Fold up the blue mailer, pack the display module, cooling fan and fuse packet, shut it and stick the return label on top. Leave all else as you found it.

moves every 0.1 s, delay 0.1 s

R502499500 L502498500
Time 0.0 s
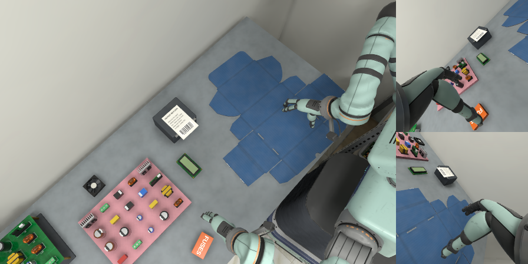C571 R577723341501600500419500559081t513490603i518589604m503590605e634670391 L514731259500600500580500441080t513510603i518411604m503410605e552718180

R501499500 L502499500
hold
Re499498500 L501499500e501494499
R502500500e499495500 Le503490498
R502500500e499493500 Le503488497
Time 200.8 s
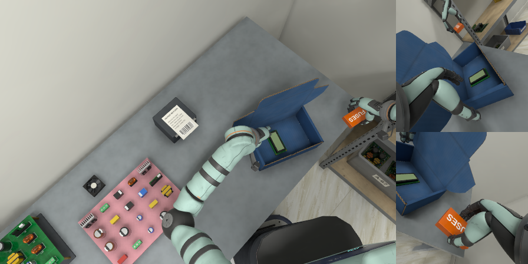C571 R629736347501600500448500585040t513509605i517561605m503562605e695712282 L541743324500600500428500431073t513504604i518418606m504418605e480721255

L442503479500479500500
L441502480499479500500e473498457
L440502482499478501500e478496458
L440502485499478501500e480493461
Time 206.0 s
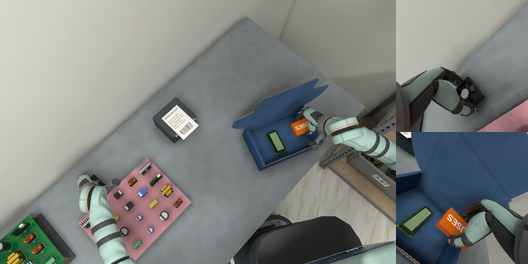C571 R587742342500600500462500593040t512509605i517561605m503562605e662726298 L405768295500600500578500437051t513493605i518429605m503428605e460715217

L501459499
L501453499
L502452499
L502460499
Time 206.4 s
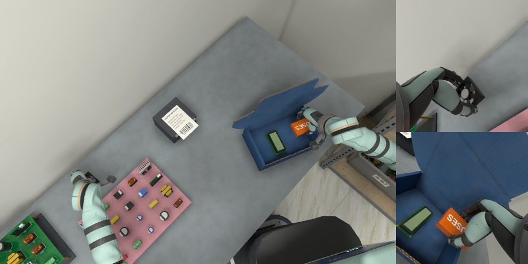C571 R587742342500600500462500593040t512509605i517561605m503562605e662726298 L405751295500600500578500437051t513493605i518429605m503429605e456708214

L501471499
L501484499
L501494500
hold
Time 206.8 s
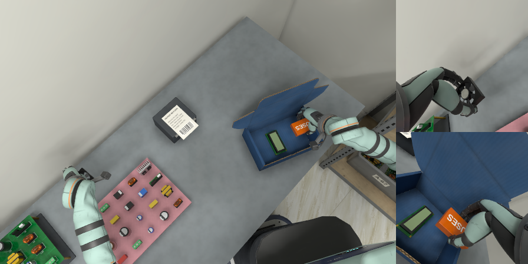C571 R587742342500600500462500593040t512509605i517561605m503562605e662726298 L405741295500600500578500437051t513493605i518429605m503429605e454704213

L501498499
hold
hold
R502498500 L502497499
hold
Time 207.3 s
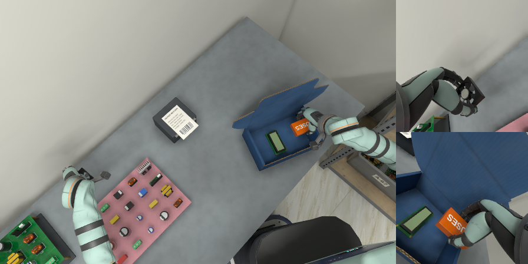C571 R587742342500600500462500593040t512509605i517561605m503562605e662726298 L405741295500600500578500437051t513493605i518429605m503429605e454704213

R502499500
hold
hold
hold
R501510499
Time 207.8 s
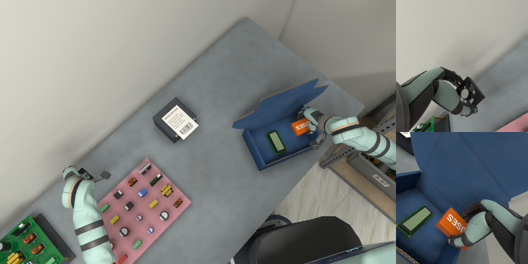C571 R587742342500600500462500593040t512509605i517561605m503562605e663725298 L405741295500600500578500437051t513493605i518429605m503429605e454704213

R501523499
R501532499
R501538499
R501535499
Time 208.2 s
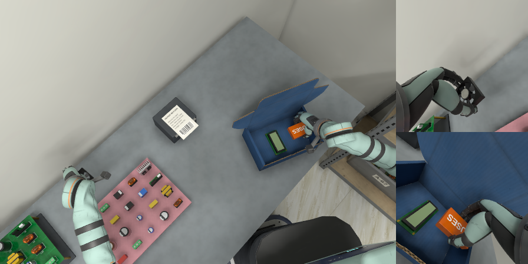C571 R587756342500600500462500593040t512509605i517561605m503562606e664730293 L405741295500600500578500437051t513493605i518429605m503429605e454704213

R501527499
R501519499
R501514499
R502511500
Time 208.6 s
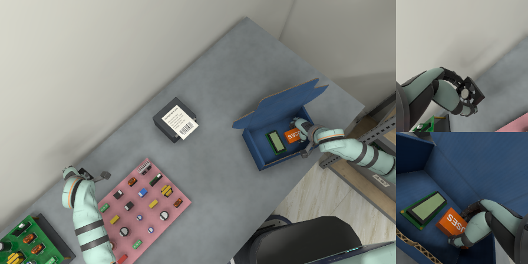C571 R587767342500600500462500593040t512509605i517561605m503562606e664732290 L405741295500600500578500437051t513493605i518429605m503429605e454704213

R501508499
R501504499
hold
hold
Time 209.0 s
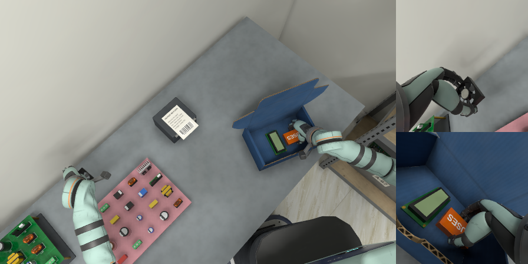C571 R587769342500600500462500593040t512509605i517561605m503562606e664733289 L405741295500600500578500437051t513493605i518429605m503429605e454704213

Rt501509499i500494499 L512498502500501500500
R501497499t500503500i500498500m500499500 L525498505500502500500
Rt500499500i500501500m500501500 L538498508500504500500
R501496500t500499500i500501500m500502500 L548498511500506500500
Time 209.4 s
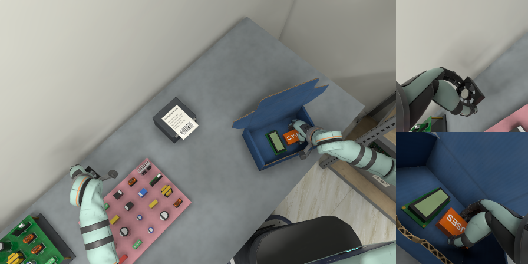C571 R587769342500600500462500593042t512508605i518562606m503563606e664733289 L414741298500600500575500434051t513493605i518429605m503429605e455706212

R501489500t500499500i500502500m500502500 L553499513500506500500
R501481499t500498500i500502500m500503500 L555499513500506500500e506513505
R501469499t500495500i500507500m500507500 L556499513500507499500e506513508
R502457499t500494500i500511500m500510500 L556499514500507499500
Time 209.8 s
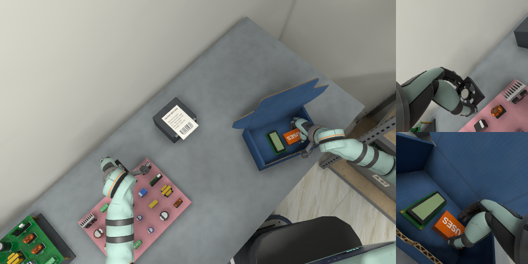C571 R587761342500600500462500593048t512505605i518566606m503567606e664731291 L438742304499600500569501427051t513493605i518429605m503429605e457710213

R504452498t501498500i500509500 L555499514500507499500
R508454495e502486514 L555498513500506499500
R520466486499501500500e516488504 L554498513500506500500
R532479477499502500500t500501500 L551499512500506500500
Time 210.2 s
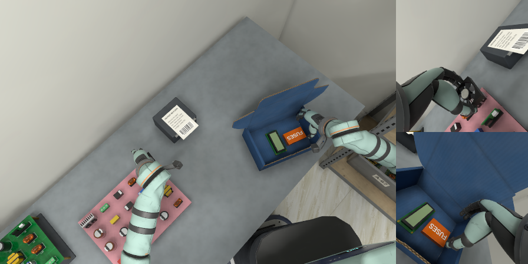C571 R591743339500600500463500593059t513503605i518574606m503575606e667726295 L461742310499600500562501421051t513493605i518429605m503429605e460715220

R531488478t500501500 L540498509500505499500
R523494484500501500500 L528498505500504499500
R512497491 L514498503
L503499501
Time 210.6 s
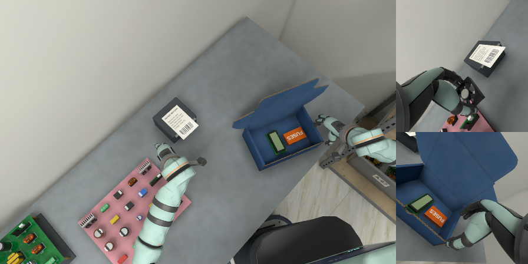C571 R602739332499600501464499593058t513504605i518574606m503575606e676725291 L474742313500600500557500418051t513493605i518429605m503429605e462717226

hold
hold
hold
hold
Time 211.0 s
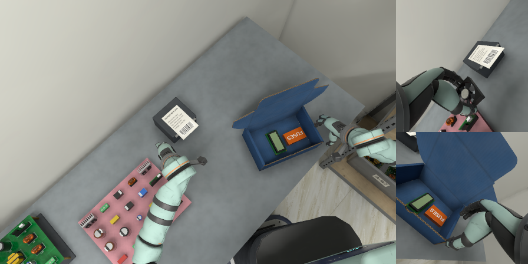C571 R601739332500600500464500593058t513504605i518574606m503575606e676725291 L474742313500600500557500418051t513493605i518429605m503429605e462717226

B499495502
B497483507
B494469514
B492460518
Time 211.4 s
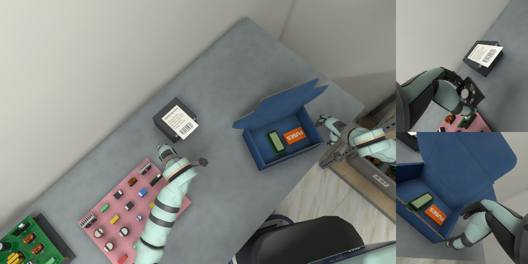C571 R604739333501600500462500593058t513504605i518574606m503575606e682725293 L477743311501600500559499419051t513493605i518429605m503429605e470717224

B492459518
B494468514
B497484507
hold
